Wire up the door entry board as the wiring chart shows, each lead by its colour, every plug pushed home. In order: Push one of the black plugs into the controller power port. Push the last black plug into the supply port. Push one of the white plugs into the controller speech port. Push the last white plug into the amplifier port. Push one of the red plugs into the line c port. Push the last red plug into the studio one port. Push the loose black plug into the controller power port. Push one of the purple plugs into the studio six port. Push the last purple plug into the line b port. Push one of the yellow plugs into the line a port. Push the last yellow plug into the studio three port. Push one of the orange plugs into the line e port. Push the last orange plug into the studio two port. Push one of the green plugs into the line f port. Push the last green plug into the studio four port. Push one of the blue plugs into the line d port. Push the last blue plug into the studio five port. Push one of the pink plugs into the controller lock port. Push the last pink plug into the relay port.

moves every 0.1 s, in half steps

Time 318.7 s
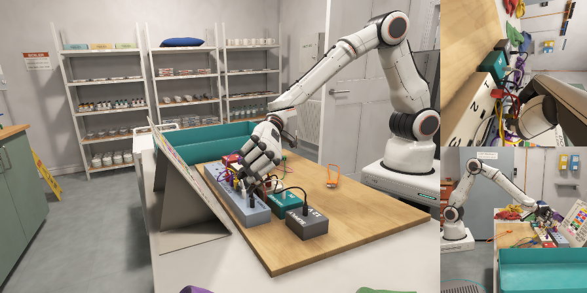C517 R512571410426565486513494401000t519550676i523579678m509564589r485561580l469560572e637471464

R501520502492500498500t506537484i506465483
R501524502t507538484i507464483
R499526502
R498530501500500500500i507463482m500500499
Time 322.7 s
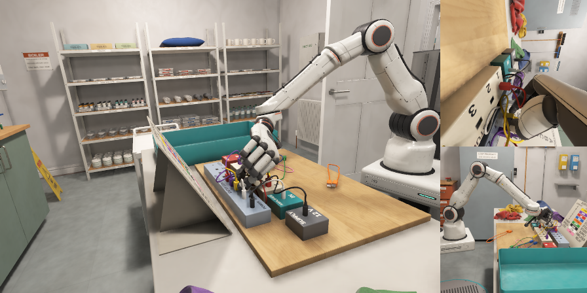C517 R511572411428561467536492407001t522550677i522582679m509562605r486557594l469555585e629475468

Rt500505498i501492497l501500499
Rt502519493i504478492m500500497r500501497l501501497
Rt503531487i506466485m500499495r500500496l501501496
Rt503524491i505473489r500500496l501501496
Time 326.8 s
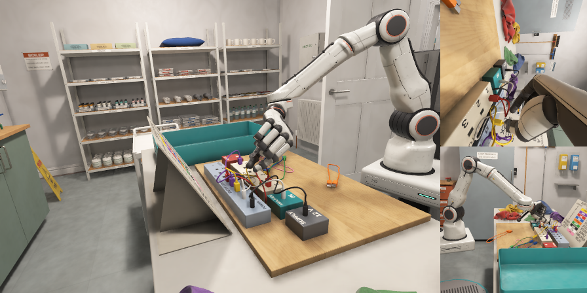C517 R523562417429561465536489407006t521547677i522586678m509562605r486557593l470555585e641468470

hold
hold
R508492509504502495500
R515488519508504488500
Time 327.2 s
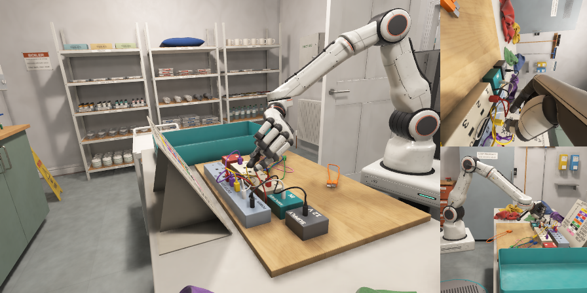C517 R524562418430563466535489407006t521547677i522586678m509562605r486557593l470555585e642468470

R521482527512506481500
R527482535516510476500
R530482545521516471500
R533486550526520470500
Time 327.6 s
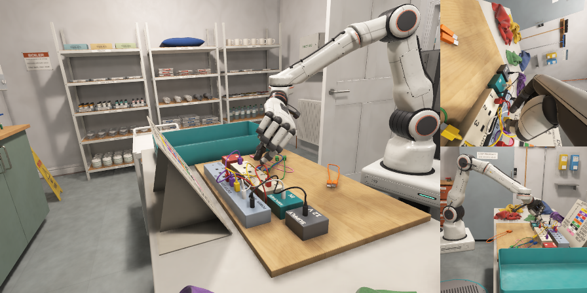C517 R531559428442579482525496403006t521547677i522586678m509562605r486557593l470555585e649465470

R535492550528522471500
R534498552528524471500
R532506552529526475500
R529512549528524477500
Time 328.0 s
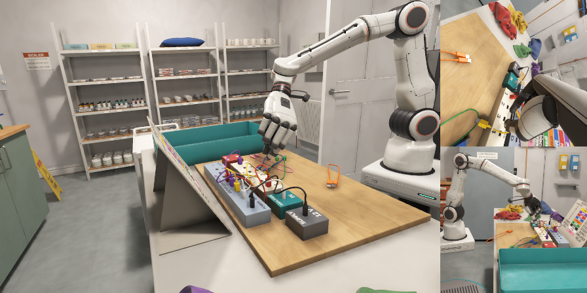C517 R539560441458590508508513401006t521547677i522586678m509562605r486557593l470555585e655463470

R523522541525522480500
R517530532521518487500
R512536522515512492500
R506538514510508495500
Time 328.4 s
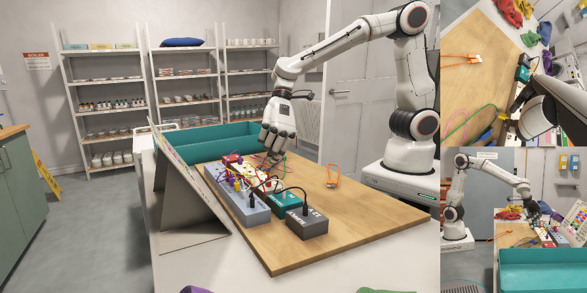C517 R542566448468592523498524403006t521547677i522586678m509562605r486557593l470555585e655464469

R502532507
R501522502
hold
R502502501
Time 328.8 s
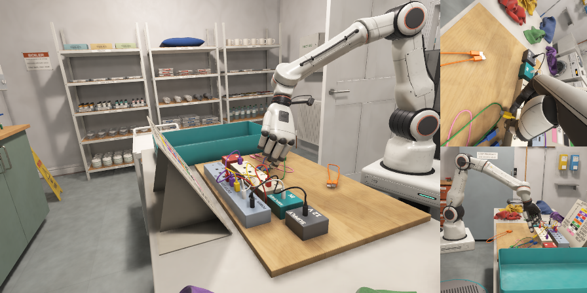C517 R542571449470592526497526404006t521547677i522586678m509562605r486557593l470555585e653464469

hold
hold
R493506496t500498500i500502500
R485516493
R480524492
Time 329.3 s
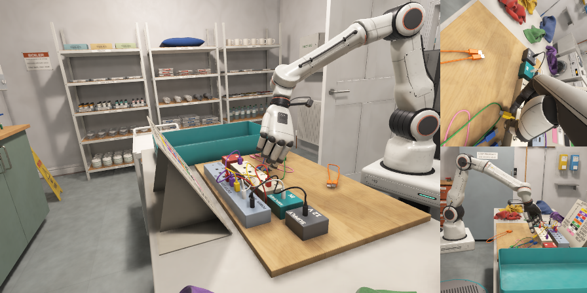C517 R541573448469592526497526404007t521546677i522587678m509562605r486557593l470555585e651465469

R480526492
R489526495
R497524497
R501518498499502502500
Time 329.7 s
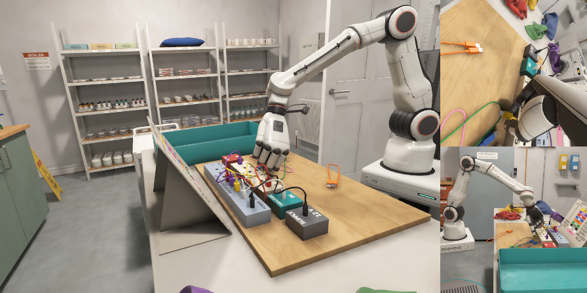C517 R537579447470592526497526404008t521545677i522587678m509562605r486557593l470555585e646467468

R500510500
R502504501
hold
hold
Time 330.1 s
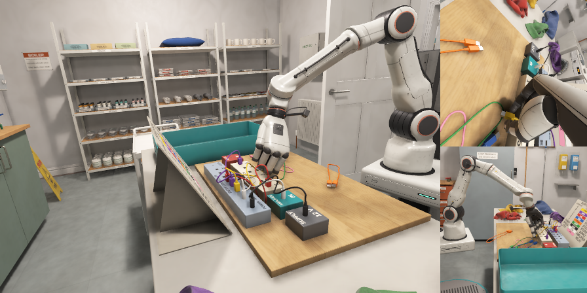C517 R537581447470592526496526404008t521545677i522587678m509562605r486557593l470555585e645467468

Rt500504500i500498500
Rt500506500i500496500
Rt500506500
Rt500505500i500496500
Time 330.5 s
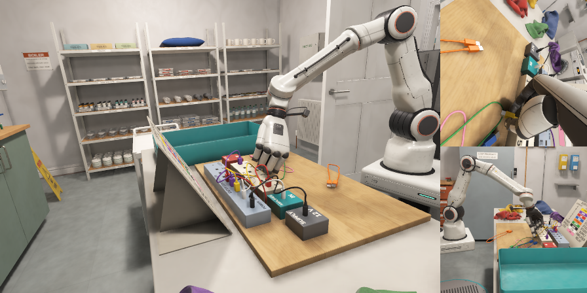C517 R537581447469592526496526404001t521550677i522584678m509562605r486557593l470555585e645467468

Rt500500499i500496500
Rt500504499i500498499
Rt501511497i501492497m500500497r500500498l501501497
Rt502519494i503486494m500499495r500500496l501501496
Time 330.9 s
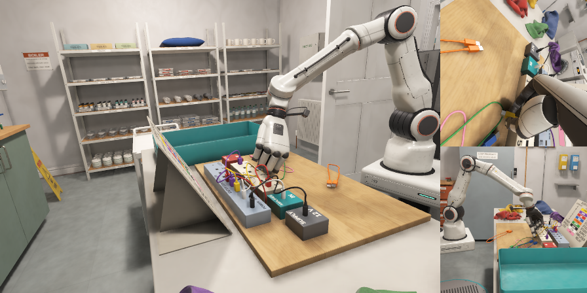C517 R537581447469592526496526404000t521551677i522583678m509562604r486557593l470556584e645467468

Rt502519494i503483494m500500495r500500496
Rm500500495r500500496l501501496
Rm500500496r500500496
Rm500500496r500501496l500501497
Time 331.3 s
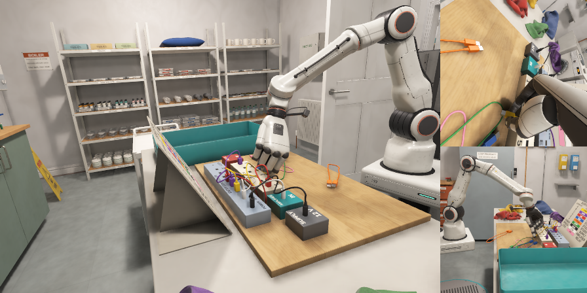C517 R537581447469592526496526404000t521553676i523582677m509562597r486557587l470557578e645467468

R502498501m500500496r499501496l500501497
R502490501m500500496r499501496l500501497
R502480501m500500496r500501496l500501497
R502470501m500500496r500501497l500501497
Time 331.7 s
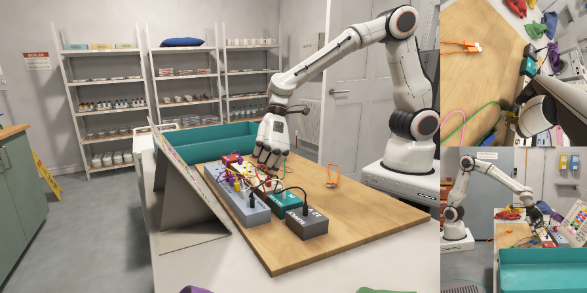C517 R537578447469592526496526404000t521553676i523582678m510563592r486559582l469559574e646466468

R502468501
R502472501m500501497r499502498l500501498
R499480502
R499488502
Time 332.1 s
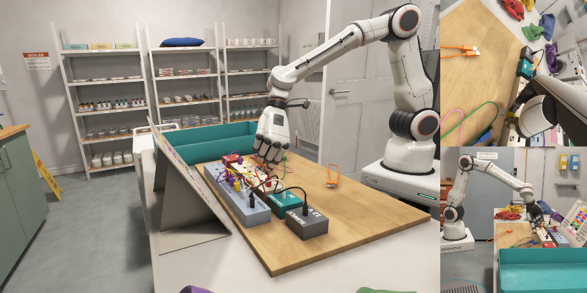C517 R537573447469592526496526404000t521553676i523582678m510564589r486560580l469560572e648466468

hold
hold
R502488499499498502500
R501474498497494503500
R499462498491490508500
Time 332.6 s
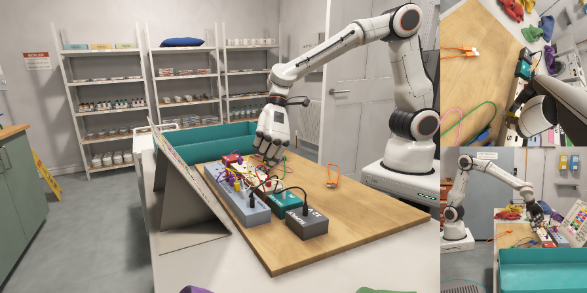C517 R537570446468591525498525403000t521553676i523582678m510564589r485560579l469560572e650465469

R497458495486488510500
R496456493481482515500
R492458491477478520500
R492466491476476524500
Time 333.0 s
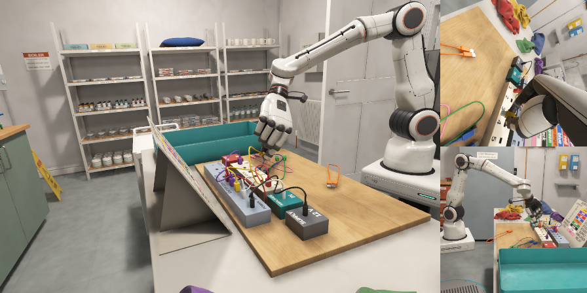C517 R535561444455589507508513401000t521553676i523582678m510564589r485560579l469560572e654464470

R491472489475476528500
R489482488474476532500
R487490488475478534500
R487500488477480535500
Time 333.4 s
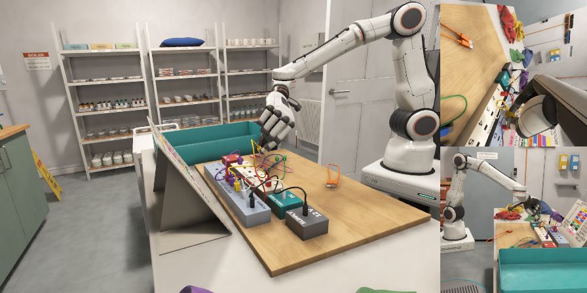C517 R532556440436575483525499403000t521553676i523582678m510564589r485560579l469560572e655464473

R487508488479482535500
R486518490480488531500
R488526492482492530500
R491532495488494526500
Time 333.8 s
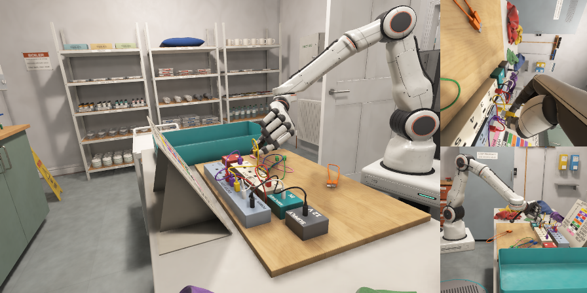C517 R528558437423554466535493407000t521553676i523582678m510564589r485560579l469560572e648466475

R494536498492496519500
R498538499495498509500
R500536500497500503500
R502526501499500502500
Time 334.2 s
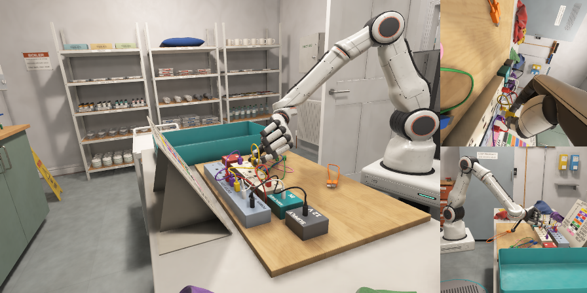C517 R526564436419545463538492408000t521553676i523582678m510564589r485560579l469560572e641468477

R502516501
R502506499
R502502499
hold
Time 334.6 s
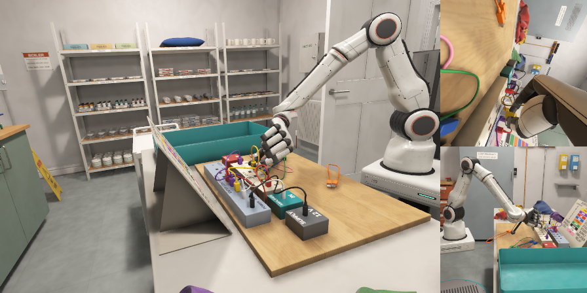C517 R527568436419545463538492408000t521553676i523582678m510564589r485560579l469560572e640469477

hold
R504502501499500502500
R506504502496500505500
R506508502494498505500
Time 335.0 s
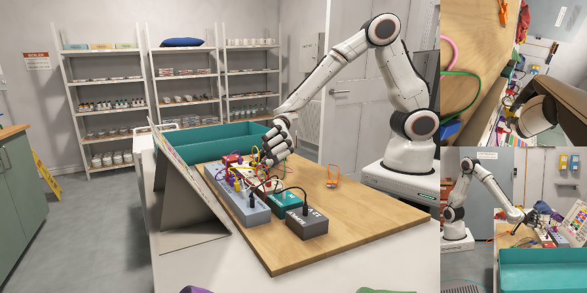C517 R527568436418542462538491408000t521553676i523582678m510564589r485560579l469560572e640469477

R504510501497498503500
R502510501
R502506501499500502500
R502506501
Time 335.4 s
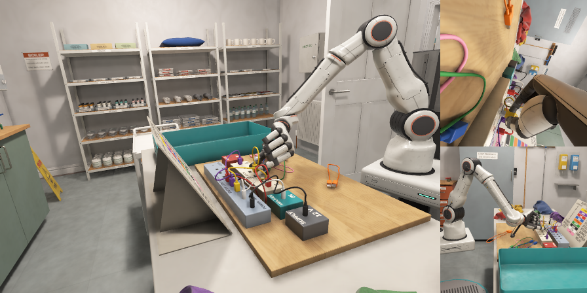C517 R527571436417541461539491408000t521553676i523582678m510564589r485560579l469560572e637470478

R502508501
R502508501
R502506501
R502506501t504517494
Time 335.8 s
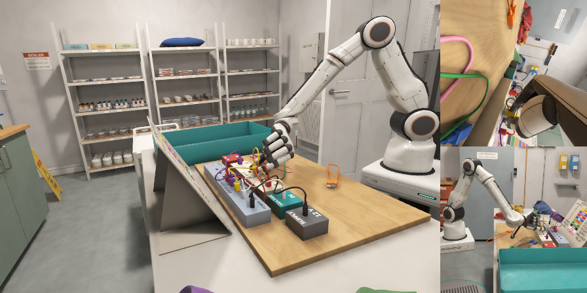C517 R527572436417541461539491408000t521553676i523583678m510564589r485560579l469560572e636471478

hold
hold
hold
R502510501498500499500t505526490i505474490m500500501l501499501
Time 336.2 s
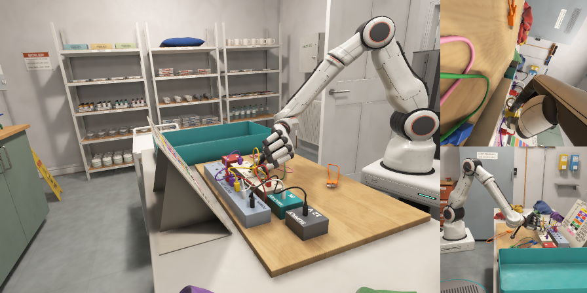C517 R527572436417540461539491408000t521553676i523583678m510564589r485560579l469560572e636471478

R502518501496500499500t505535485i506466484
R502522501i506465484
R502524501t507534485i505464483
R499526502t510533486
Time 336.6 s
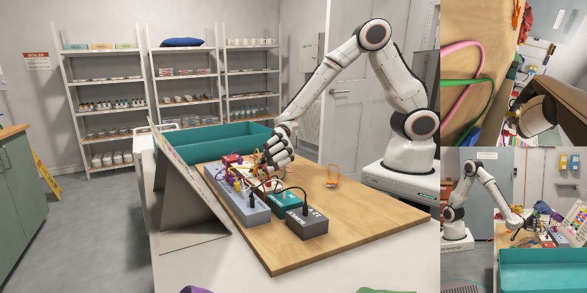C517 R528575436417539460539489409000t517555675i522583678m510564589r485561580l469559573e634472479

R498528501t508534485i507464484m500500499
R500522500
hold
R501504498
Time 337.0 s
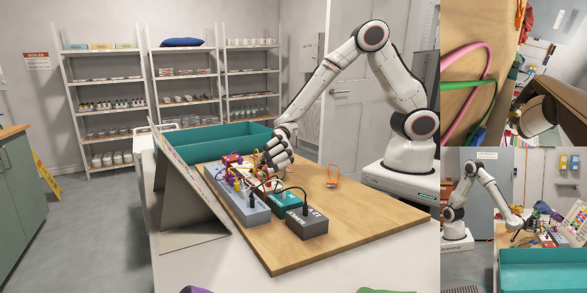C517 R527576437417539460539489409000t514556675i522584678m510564589r485561580l469559573e632473479

R501494498
R501492498
hold
hold
Rt506526490i505473489
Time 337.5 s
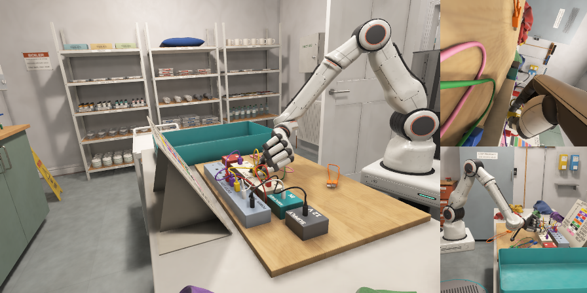C517 R527576436418541460539489408000t516555675i523583678m510564589r485561580l469559573e634473479

Rt502509497i502490497
Rt500499500i499500500
Rt500499500i499501500
Rt500499500i499502500
Rt500499500i500502500
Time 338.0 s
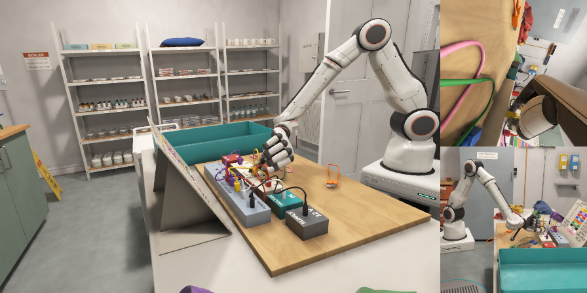C517 R527575436418540460539489408001t517552676i522586678m510564589r485561580l469559573e634472479

R502500501t500498499i500502499
hold
R504498501i499500500m500500501r500500501l500500501
R511494505t502497501i500499500m500500503r501497504l501498505
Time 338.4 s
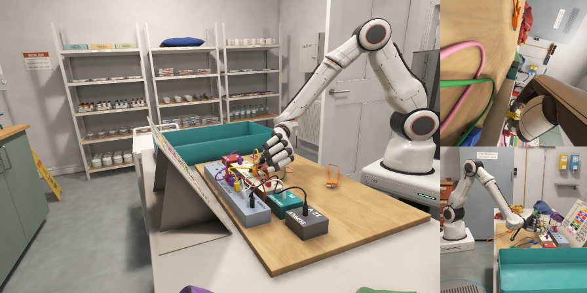C517 R527575436418540460539489409003t516551675i522587678m510564589r485560580l469559573e634472479

R520488510t503497501i500499500m499498510r500497508l500498504
R531480514t503497502i500499500m499499507r500499506l501496505
R539476516m499499510r500499503l501497504
R540476519t502499501m500500507r500500503l502498504
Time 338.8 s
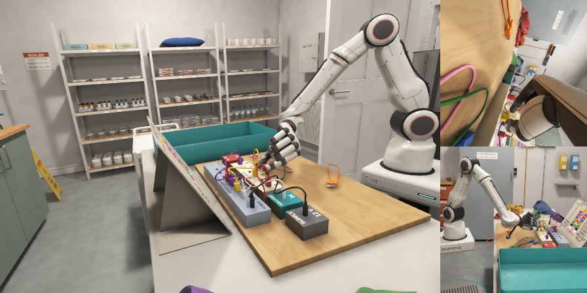C517 R534572439417540460539489408005t520547677i522587678m509562598r486558588l469555579e640469479

R538478518m500500507r500500503
R528484513r500500503l501500502
R519488508r500500503l500501502
R510494503r500500503
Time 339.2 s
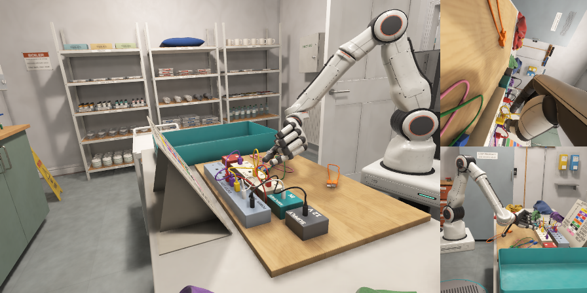C517 R540568442417540460539489408006t521547677i522586678m509562605r486557591l470554583e646467479

Rl500501502
hold
hold
R500482500
R500466500
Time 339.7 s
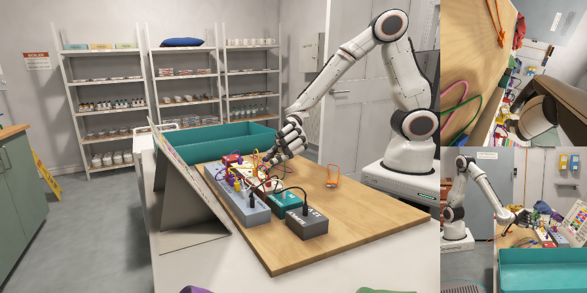C517 R540566443418540460539489409006t521547677i522586678m509562605r486557593l470555584e648466479

R502456501
R502454501
R502462501
R502470499
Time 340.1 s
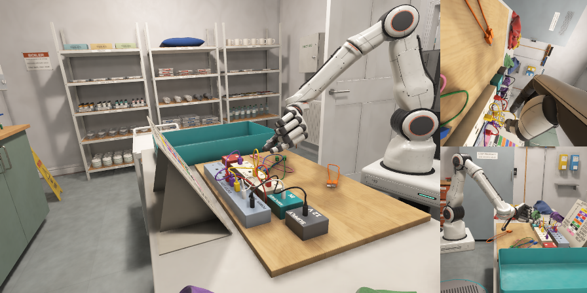C517 R540558443418540460539489408006t521547677i522586678m509562605r486557593l470555584e654464477

R501482498
R500494500
hold
hold
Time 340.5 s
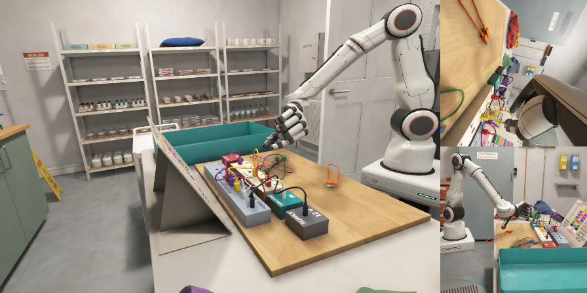C517 R540555443418540460539489408006t521547677i522586678m509562605r486557593l470555584e655464476

hold
hold
B499497500
B497488500
B494475500
